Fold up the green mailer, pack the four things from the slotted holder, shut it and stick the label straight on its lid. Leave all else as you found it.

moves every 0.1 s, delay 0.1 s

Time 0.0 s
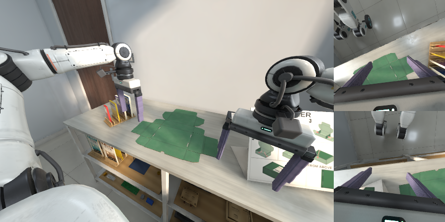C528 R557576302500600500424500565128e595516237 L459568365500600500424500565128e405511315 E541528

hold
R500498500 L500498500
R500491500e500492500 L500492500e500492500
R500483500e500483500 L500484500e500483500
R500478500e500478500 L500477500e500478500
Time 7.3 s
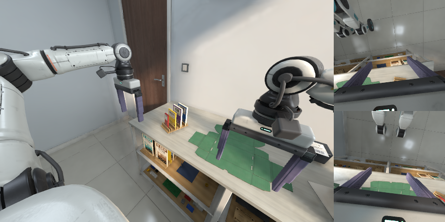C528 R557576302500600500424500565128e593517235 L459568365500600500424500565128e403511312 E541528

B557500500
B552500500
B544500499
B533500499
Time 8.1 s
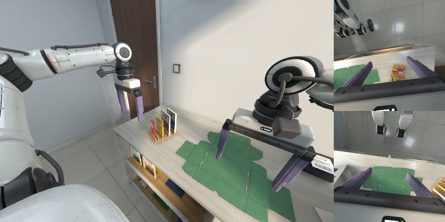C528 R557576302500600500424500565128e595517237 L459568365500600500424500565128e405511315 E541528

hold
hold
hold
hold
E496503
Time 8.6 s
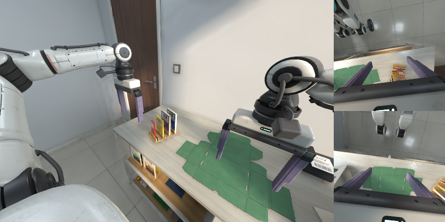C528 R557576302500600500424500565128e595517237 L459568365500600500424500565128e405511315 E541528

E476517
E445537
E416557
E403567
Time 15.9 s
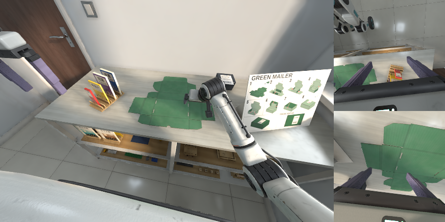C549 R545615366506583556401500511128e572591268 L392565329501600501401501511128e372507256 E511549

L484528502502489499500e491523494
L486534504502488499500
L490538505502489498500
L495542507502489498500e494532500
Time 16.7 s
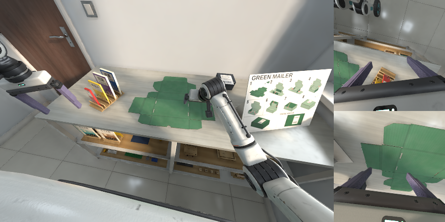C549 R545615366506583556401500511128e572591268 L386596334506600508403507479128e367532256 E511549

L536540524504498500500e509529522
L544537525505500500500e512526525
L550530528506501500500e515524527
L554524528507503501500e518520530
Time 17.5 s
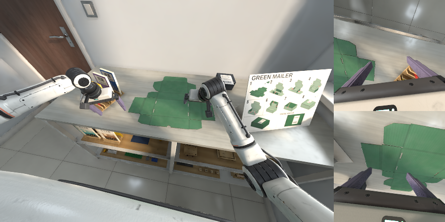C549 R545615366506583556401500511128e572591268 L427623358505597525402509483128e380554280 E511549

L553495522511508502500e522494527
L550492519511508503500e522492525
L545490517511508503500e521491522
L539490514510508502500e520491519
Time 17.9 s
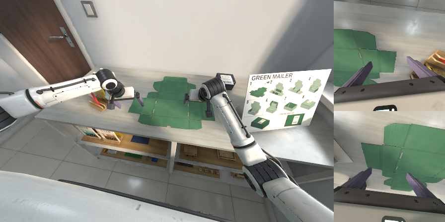C549 R545615366506583556401500511128e572591268 L450622368504592540400506496128e391552293 E511549

L533489512509507502500e516489515
L527490509508506502500e515490513
L522491507506505502500e512491510
L516494505504504501500e509494507
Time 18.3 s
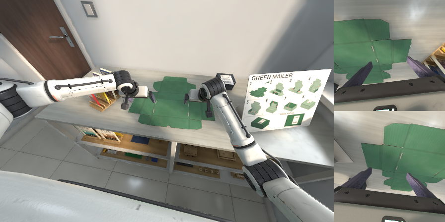C549 R545615366506583556401500511128e572591268 L466617374505585552400502507128e398548300 E511549

L510496503503503501500e505495504
L505498501
hold
L500500500
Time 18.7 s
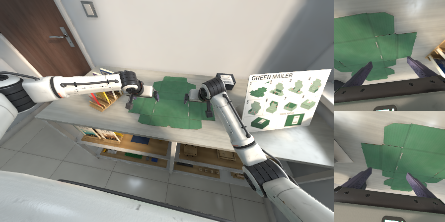C549 R545615366506583556401500511128e572591268 L471615375506583555401500512128e401545303 E511549

hold
hold
R509505512500500500460 L494505514500500500460
R518510525500500500460 L489510529500500500460
R521512530499500500460 L487513534500500500460
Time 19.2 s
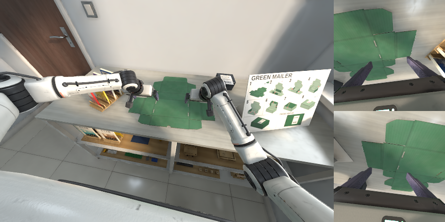C549 R548617370506583556401500512124e572590269 L469616380506583555401500512128e402546303 E511549

R521511529500500500460 L487511533
R521510529501500500460 L487510533501500499460
R521510529501500500460 L488511533501500499460
R521511529500500500460 L488512533501500500460
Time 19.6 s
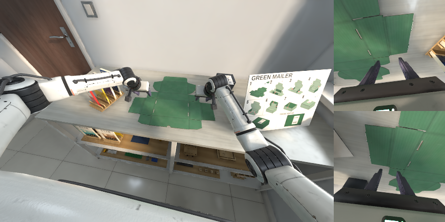C549 R557622383506583555401500512042e572583275 L463622394507583555401500512058e406549305 E511549

R519511527500500500467 L488511530501500500460
R511512516 L492512517500500500471e512502505
R503514503 L497514503e506504502
R499515497 L500514497e502506500
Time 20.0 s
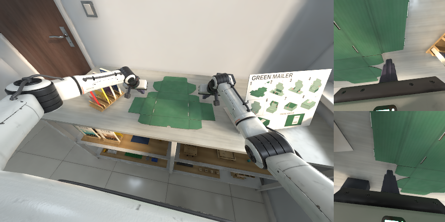C549 R564627392506583555401500512000e571575281 L459627404507583555401500512000e413551307 E511549

R499514495 L499514495
R499508489 L499508489
R498502481 L497503480
R496503471496501500500 L496503472496500501500
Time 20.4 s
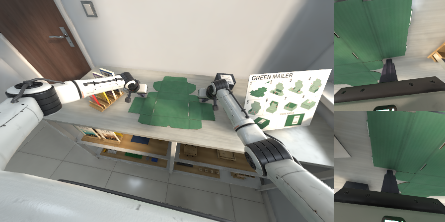C549 R563631388506583556401500511000e571579278 L459631401507583556401500512000e412553306 E511549

R495503464492501501500 L495503468491501501500
R495503462490501502500 L495503466489501501500
R494503461489501502500 L494503464489501502500
R494504461489501501500 L495503464489501502500
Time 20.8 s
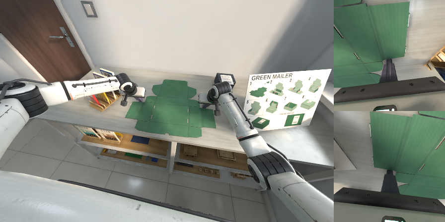C549 R561632373506588546401500513000e575587271 L457632387506589546401500513000e404551303 E511549

R494503461488501501500 L495503465489501502500e490493495
R494504460488501502500 L494503464489501502500e491492496
R494503460488501502500 L494503464488501502500
R494503460488501501500 L495503464488501501500
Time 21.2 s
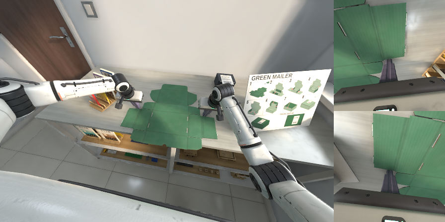C549 R559632357505594533401500514000e576591267 L454632372504594533401500514000e399549300 E511549

R494503461488501501500 L495503465488501501500
R494503461489501502500 L495503465488501502500
R495503463490502502500e503506492 L495503467489501502500
R496503472493501501500 L496503474492501501500
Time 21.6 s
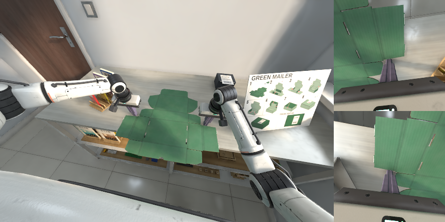C549 R556633340503598519401500516000e576595262 L452633357503598519401500516000e395547298 E511549

R497502482 L497502482
R498502490 L498502490
hold
hold
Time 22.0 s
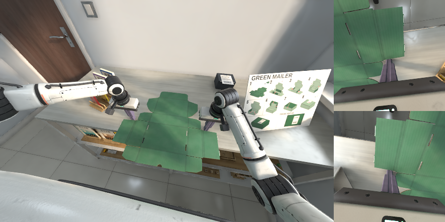C549 R555633333503599515401500517000e578597259 L451633351503599515401500516000e392547296 E511549

hold
R499481497497500500540e504491510 L500481501497498500540
R498462494496500501540e528473521 L500461501496496499540
R494468486499500507540e542477508 L500461502497491497540
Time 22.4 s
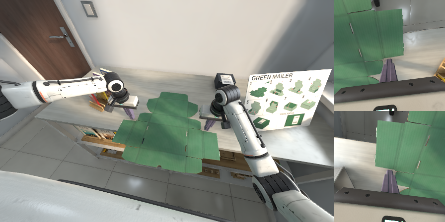C549 R555627332502599512401500516000e578595261 L451627350503599512401501514000e393546296 E511549

R491488475502501514536e539495483 L499474500496485496540
R487496472504501518500e534505470 L499483499497483495540
R486496472504501518500e532504466 L498487499498482495540e494493495
R486497472504501518500e529504463 L498489498498482495539
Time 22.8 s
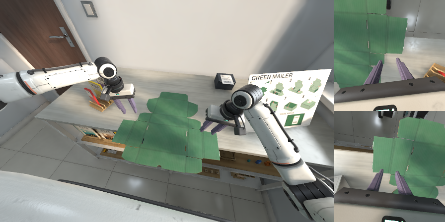C549 R551621321483597516403480517044e595591257 L451616350507599508401508492061e390542295 E511549

R486497472504501518500e522507459 L499490498498483494500
R486496472504501518500 L498492498498483494500
R487496472504502518500 L498493498498482495500
R487496471503501518500 L498493498498482495500
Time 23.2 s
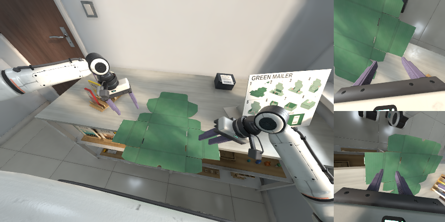C549 R545620309458588522413454517044e605594239 L450612349513599508408515465090e387540292 E511549

R487496471504501517500 L499493498498483494500
R487496472504501517500 L498494498498483494500
R487495472504501517500 L498493498498483495500
R487496473504501517500e491501447 L498493499498482495500
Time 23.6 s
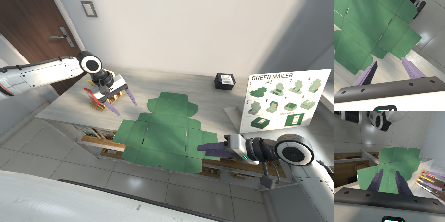C549 R539618296437573528428432515044e608597215 L449609348519598510422521441090e384540288 E511549

R487497474504501517500 L498493499498482495500
R485499476504501517500 L498493498498483494500
R483501478504501517500 L498493498498483494500
R483502481504501517500 L498494498497483494500
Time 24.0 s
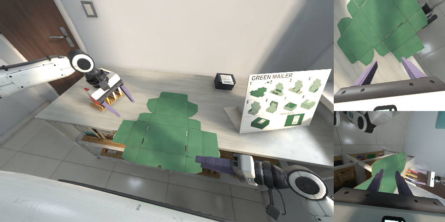C549 R533617284421552533449415511044e603596192 L448606347525596513444525421090e381539285 E511549

R483502482504501517500 L499494498497483494500
R482502482504501516500 L500494498496483494500
R482502482504501516500 L501495498495484493500
R482503482504501517500 L502496498495485493500
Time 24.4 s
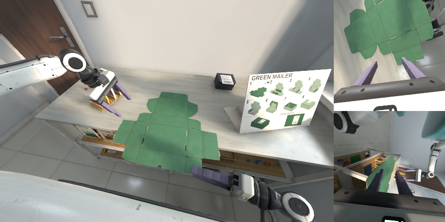C549 R525617276411527537473404506044e592595177 L448603347530594515469524408090e378539281 E511549

R483505482504501517500 L503496498494485493500
R484516484503501514500 L503495498493485492500
R486529489503500510500 L503495498493485492500
R489531504502500506500 L504496498493485492500e497496496
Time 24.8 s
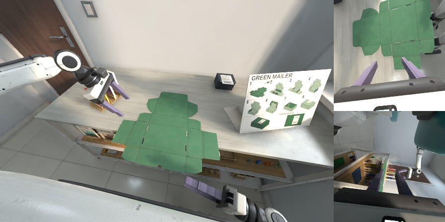C549 R518623269408504540496400501044e579596170 L449601346538592514494517402090e376539278 E511549

R492525520 L505496498493486491500
R495516519 L504496498492486491500
R498508510 L504497498492487491500
R499504503 L503498499495492494500
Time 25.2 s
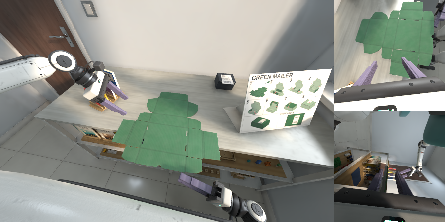C549 R515632275408499540500400500044e574602178 L451599345547588513518505402090e375538276 E511549

hold
hold
L500500500
R501500501 L500500500500499500500
R502500509 L503499499497495496500
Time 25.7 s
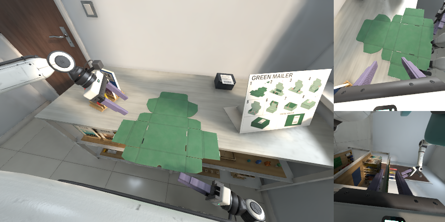C549 R514632275408500540500400500044e574603179 L452599344549586512523501403090e374538275 E511549

R504500518 L505497498493490492500
R504500521 L506497499491487491500
R504500521 L506497499492487491500
R503499513 L504498499495492494500
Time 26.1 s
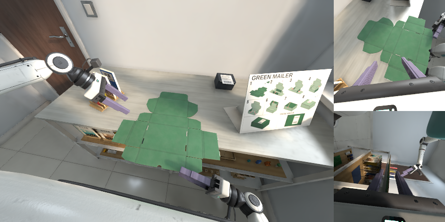C549 R516633281408500540500400500044e575605185 L454598344556582512535490407090e374539274 E511549

R501499504 L501499499
R500500500500500500500 L500499500500500499500
hold
hold
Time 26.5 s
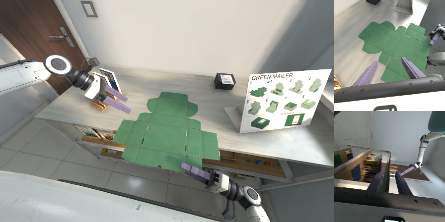C549 R516632285408500540500400500044e575606188 L455597344559580512541483410090e373539273 E511549

R500500500500500500460 L503499499496494496500
R500500500500500500460 L505498498492489492500
R500500500500500500460 L506497498491487490500
R500500500500500500464 L506496499492487490500
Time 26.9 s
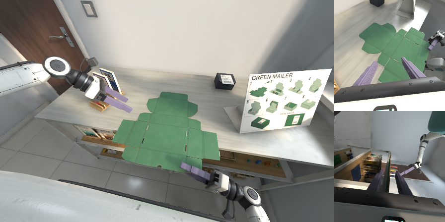C549 R516632285408500540500400500036e575606188 L456597343563576513547475415090e372539272 E511549

L506496499492487490500
R500500501 L506496500491487490500
R500500503 L505497499491487490500
R501501504 L504497500492488491500
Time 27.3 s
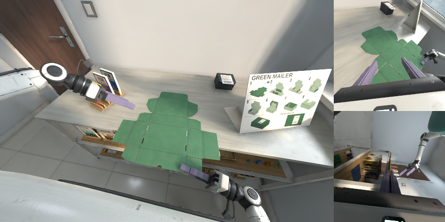C549 R516632285408500540500400500002e575606188 L458595343571568517558457431090e371539268 E511549

R500503503504500499500 L503498500495493494500
R500507501508500499500
R500512501511500498500
R500514502514500497500
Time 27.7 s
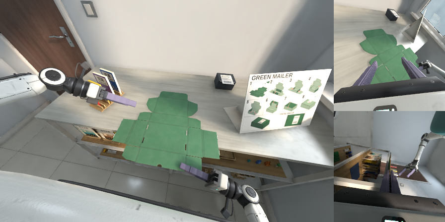C549 R516634286408498539499400494002e574607190 L460594343575563520561446442090e370539266 E511549

R501515503515500497500
R501515503515500497500
R501515504515501497500
R500514506515501497500
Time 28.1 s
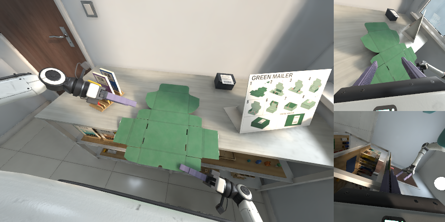C549 R517640287408493538495404471002e571610196 L460594343575563520561446441090e370539266 E511549

R501514507515500497500
R502514507516500497500
R501514508516500497500
R501512509515500497500
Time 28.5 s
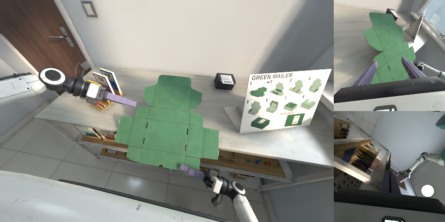C549 R517647290408487536492415448002e569612205 L460594343575563520561446441090e370539266 E511549

R501508507510500497500
R500504504506500498500
hold
R500500500
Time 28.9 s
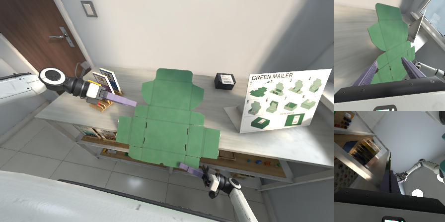C549 R518651293407484534489425435002e569612214 L460594343575563520561446441090e370539266 E511549

hold
hold
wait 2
L502507506500501499500
L503515512500502497500
